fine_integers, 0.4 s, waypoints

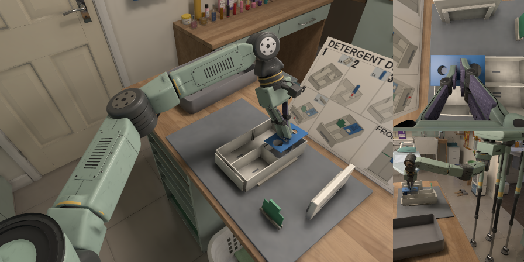R 839 -72 915, -7 -46 -89, -96 26 -6, 5. Camera 319 -242 1429, 50 51 -70, 66 -75 -8
83945,-7205,91503,16612,-22009,4718,491

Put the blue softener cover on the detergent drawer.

83931,-7153,89519,16517,-22141,4771,0
